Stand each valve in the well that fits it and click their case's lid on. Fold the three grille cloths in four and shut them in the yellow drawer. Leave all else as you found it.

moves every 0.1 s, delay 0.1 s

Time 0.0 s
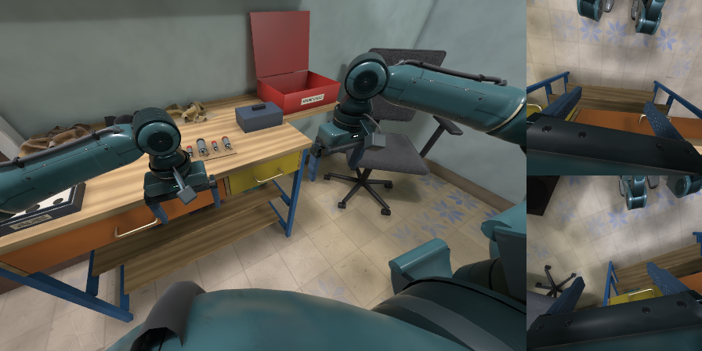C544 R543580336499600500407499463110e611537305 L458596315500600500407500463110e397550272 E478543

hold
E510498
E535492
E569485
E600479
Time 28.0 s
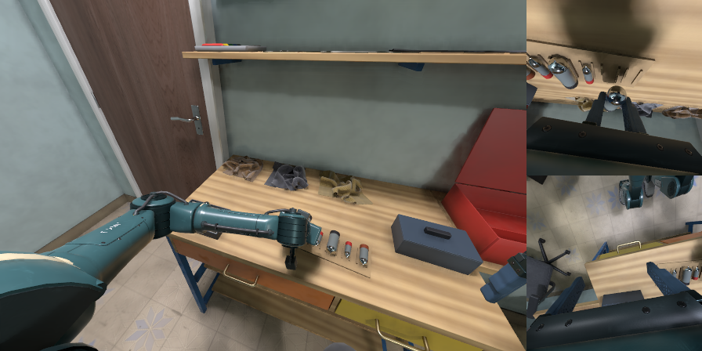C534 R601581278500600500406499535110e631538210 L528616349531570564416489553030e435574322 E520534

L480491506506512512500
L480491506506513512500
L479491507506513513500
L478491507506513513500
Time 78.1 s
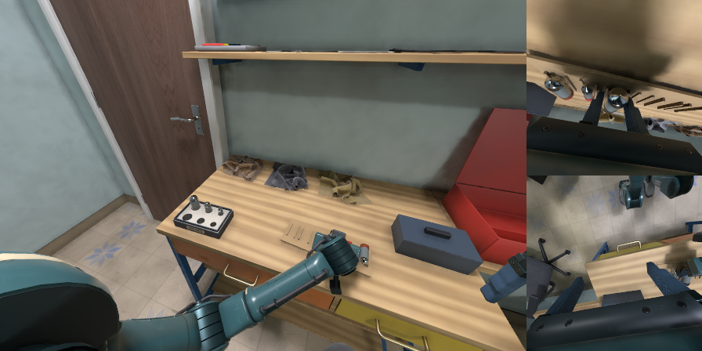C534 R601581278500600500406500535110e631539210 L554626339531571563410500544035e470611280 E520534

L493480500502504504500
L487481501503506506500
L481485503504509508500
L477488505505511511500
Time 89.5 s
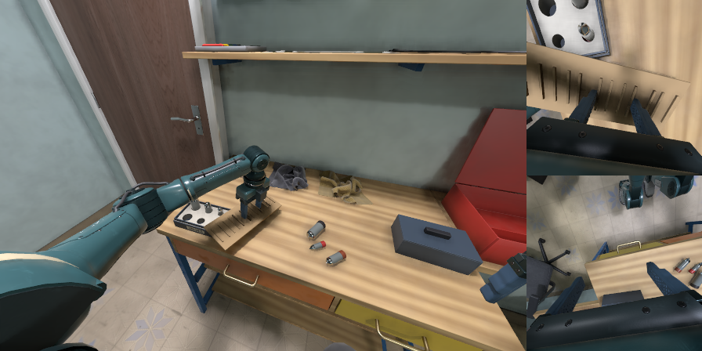C534 R601582278500600500406500535110e631539210 L489620367493600502564503577060e432573321 E520534

L505497505499488495500
L503498506500486497500
L502499507500485499500
L501500507500484500500
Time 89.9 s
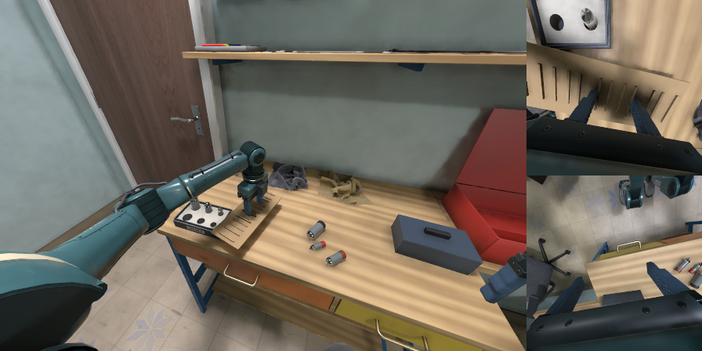C534 R601582278500600500406500535110e631539210 L490619369500600500547500588060e434574321 E520534

L501500507500484500500
L501500507500484500500
L501499507500485500500
L501499507500485500500
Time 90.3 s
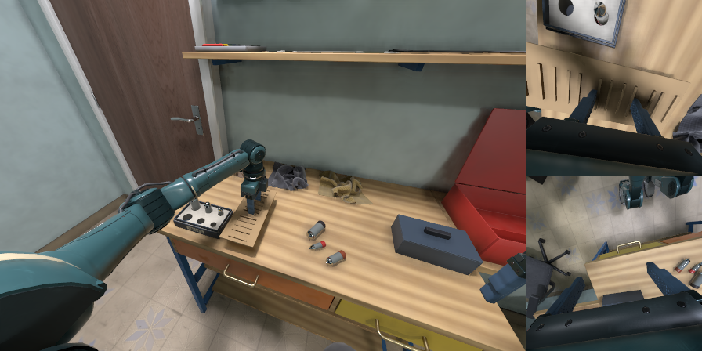C534 R601582278500600500406500535110e631539210 L491619372500600500525500597060e436574322 E520534

L499500507501484500500
L498500507501484500500
L498501507500484500500
L497500508500484500500
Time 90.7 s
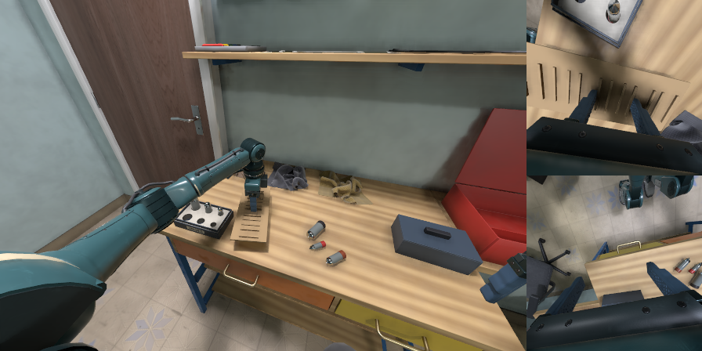C534 R601582278500600500406500535110e631539210 L490619375500600500501500600060e438574322 E520534

L496500508500484500500
L496500508500484500500
L496500508500485500500
L496500508500485500500
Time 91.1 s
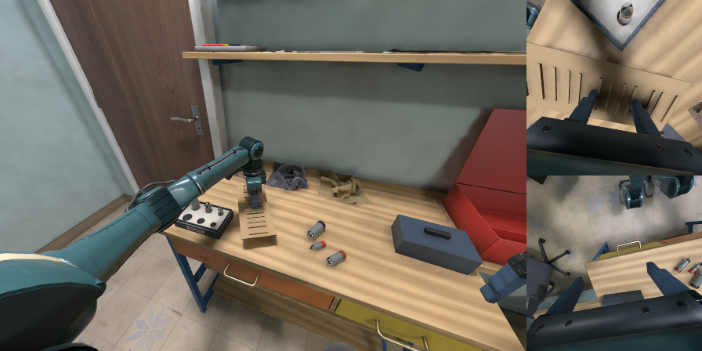C534 R601582278500600500406500535110e631539210 L489619379500600500477500597060e440573322 E520534

L496500507500484500500
L496501507500484500500
L495501508500484500500
L494501508500484500500
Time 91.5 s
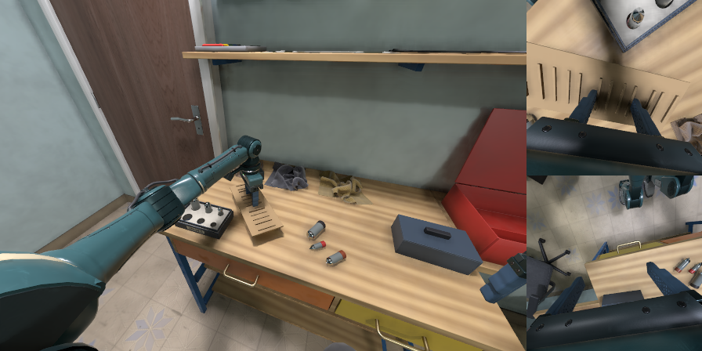C534 R601582278500600500406500535110e631539210 L487620382500600500455500589060e442573323 E520534

L491501507500484500500
L490501506500484500500
L489501506500484500500
L488502506500485500500
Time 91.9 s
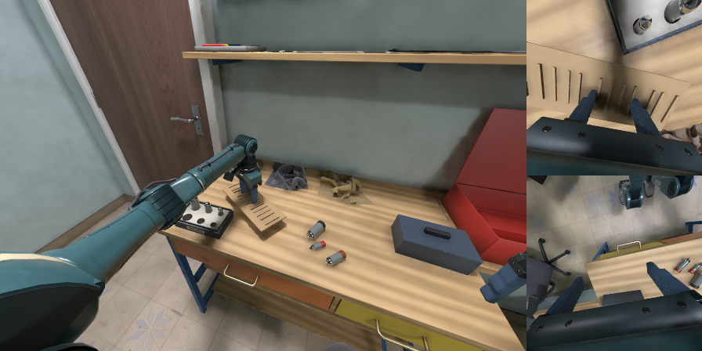C534 R601582278500600500406500535110e631539210 L483620385500600500434500575060e442572323 E520534

L487502507500485500500
L487502507500484500500e496496502
L487502507500484500500
L486502507500486500500
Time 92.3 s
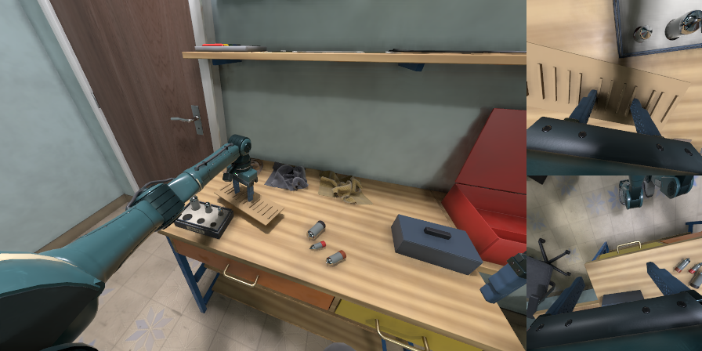C534 R601582278500600500406500535110e631539210 L478621388500600500418500558060e440571323 E520534

L482503508500488500500
L478503509500489500500
L474505509500491500500
L472506509500494500500
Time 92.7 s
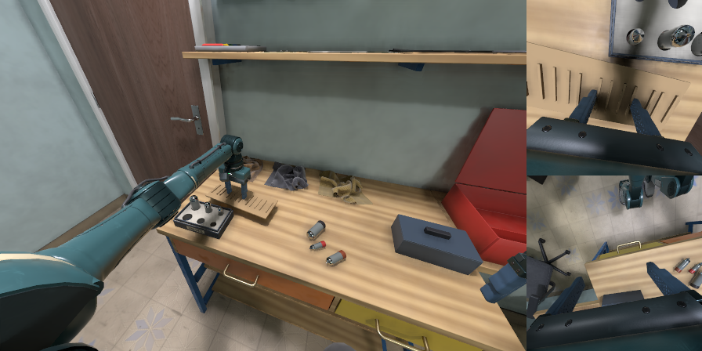C534 R601581278500600500406500535110e631539210 L469623392500600500409500542060e438570323 E520534

L473507509500495500500
L477507508500496500500
L483508505500498500500
L490510503501498500500
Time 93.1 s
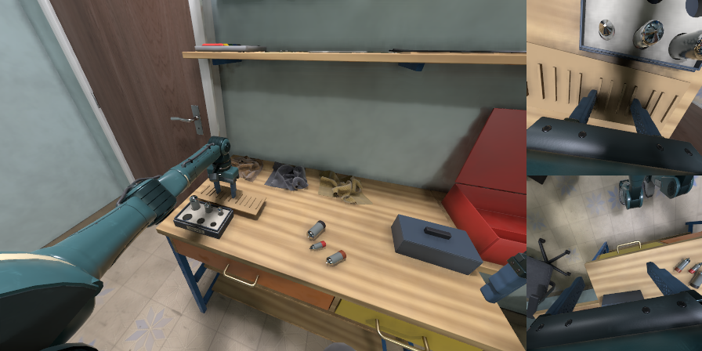C534 R601581278500600500406500535110e631539210 L459626395500600500407500535060e436569324 E520534

L495511502
L498510501
L500508500
L500507500
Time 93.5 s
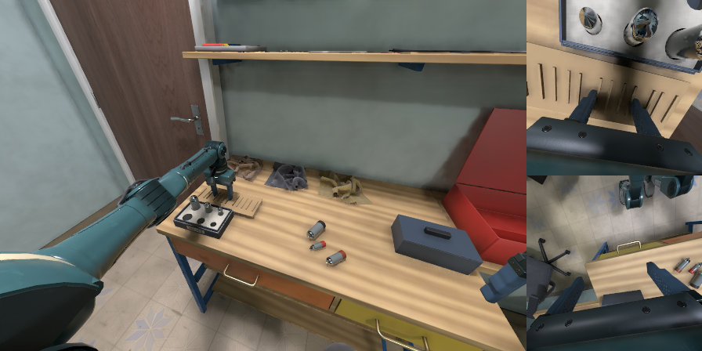C534 R602581278500600500406500535110e631539210 L456630396500600500406500534060e437570323 E520534

L501504500
L501502500
hold
hold
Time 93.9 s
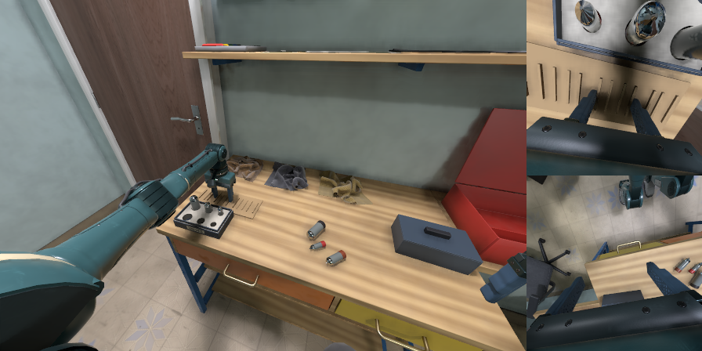C534 R601581278500600500406500535110e631539210 L457632396500600501406500534060e438571323 E520534

L500501500499500500512
hold
hold
hold
hold
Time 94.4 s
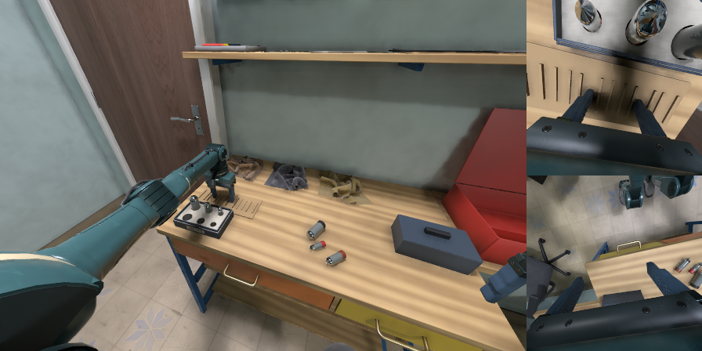C534 R601581278500600500406500535110e631539210 L457632396500600500406500534072e438570324 E520534

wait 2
L500498500
L500496500
L500491499
L502486499
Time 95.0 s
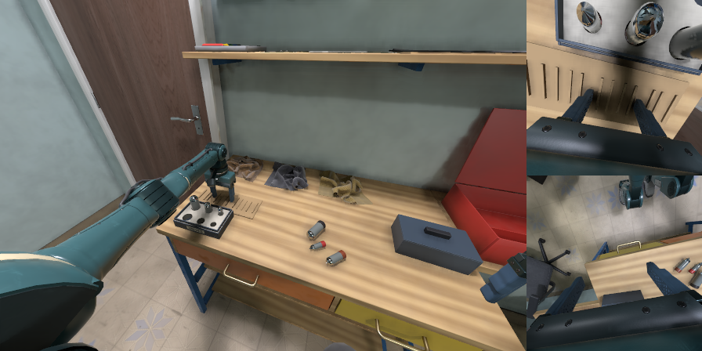C534 R601581278500600500406500535110e631539210 L457630396500600500406500534072e437570324 E520534

L506481496501501500500
L511476493503502499497
L518475488504503498500
L524476484505504497497
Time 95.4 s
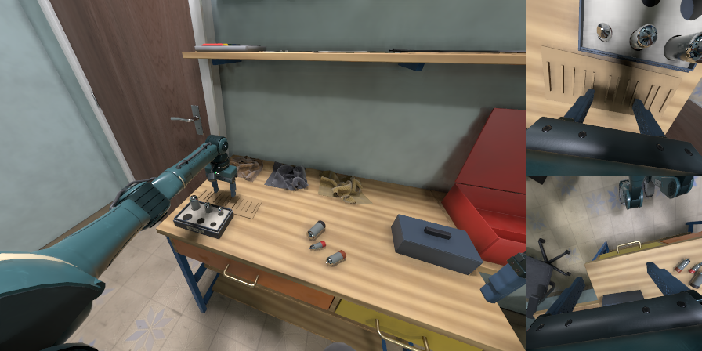C534 R601581278500600500406500535110e631539210 L462620393502600504407500537069e431572322 E520534

L530478480506505497500e484507493
L533480478507505497497
L535485476508506496500
L536490475509506494497
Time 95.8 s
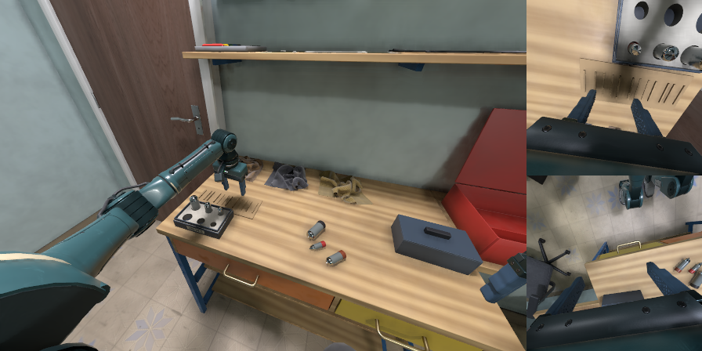C534 R601582278500600500406499535110e631539210 L476612384507599515410500544063e426576319 E520534

L536494474509506494500
L537496473509507494497
L538498473510507493500
L537499472510507493496
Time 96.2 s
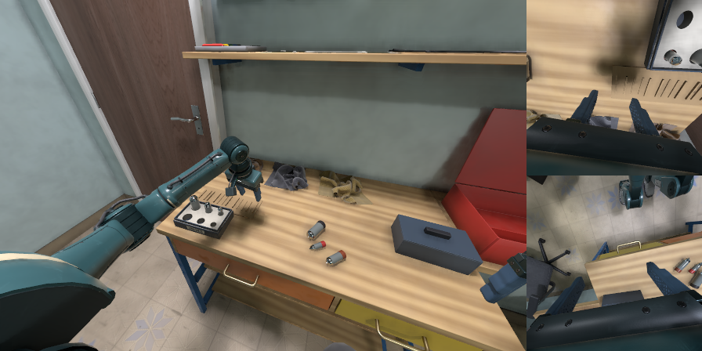C534 R602582278500600500406499535110e631539210 L492610372518594528415501553057e424582315 E520534

L537500472510507493500
L538500472510507493497
L538501473510507493500
L538503475510507493500
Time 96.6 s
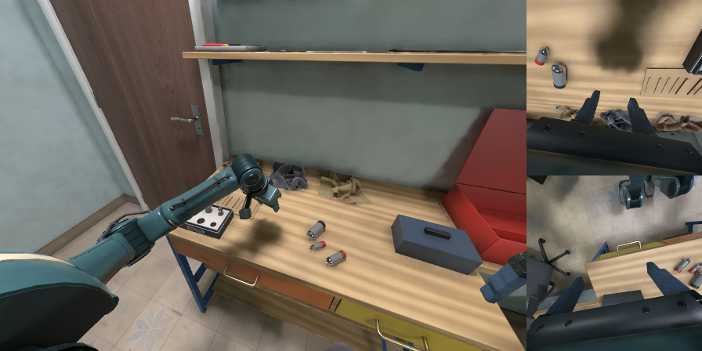C534 R601582278500600500406500535110e631539210 L508610360531586540421500561050e426589311 E520534

L539508479509506493500
L540512482508506493496
L540514484507506493500
L538515487507505494500
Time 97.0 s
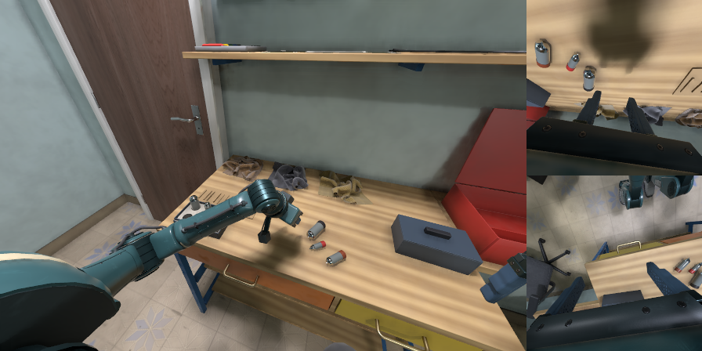C534 R601582278500600500406500535110e631539210 L525614351544577546427500568046e432595307 E520534

L532514489505505495500
L524511492504504496500e510506496
L515507495503502497500
L508503497502501498497
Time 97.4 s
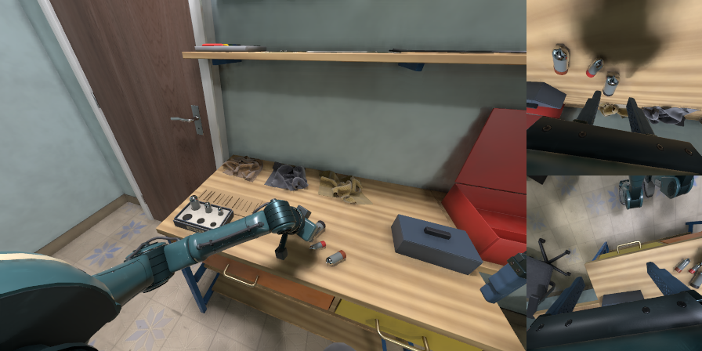C534 R601582278500600500406500535110e631539210 L536619348551571549431500572046e437599305 E520534

L503501499500501499497
L500501500500500500500
L500500501
hold
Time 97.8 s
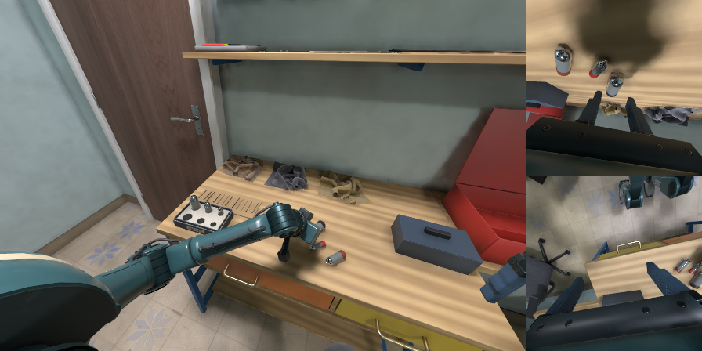C534 R601581278500600500406500535110e631539210 L537619347551570549431500572043e438599304 E520534

hold
hold
L500502500
L502504501
L505510503
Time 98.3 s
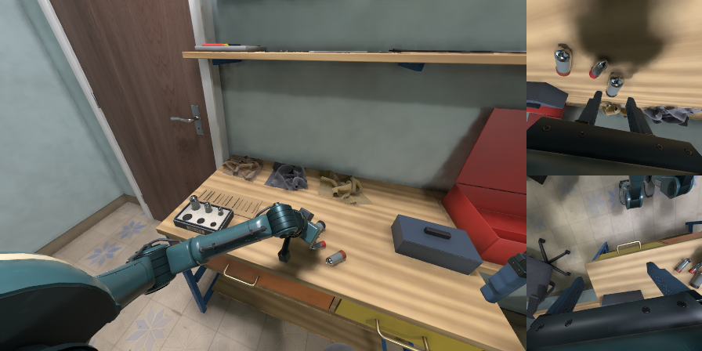C534 R601581278500600500406500535110e631539210 L537620348551570549431500572043e438599304 E520534

L507514505
L508516505
L508515506
L508514507
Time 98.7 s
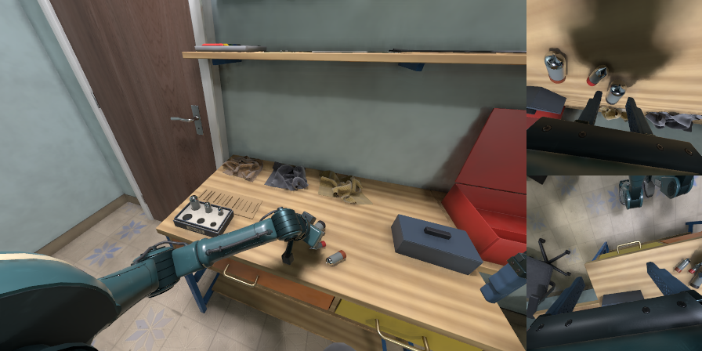C534 R601581278500600500406500535110e631539210 L541627350551571549431500572043e441601303 E520534

L507510506
L505506504
L502503502
L501501501
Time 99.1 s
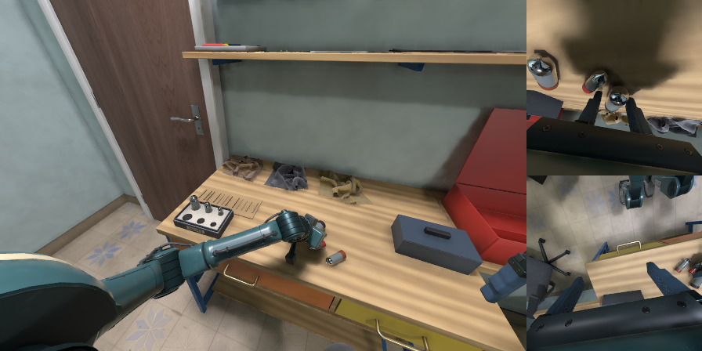C534 R601581278500600500406500535110e631539210 L543630352551571549431500572043e443601303 E520534

hold
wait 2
L500500500500500500497
hold
L500500500500500500497
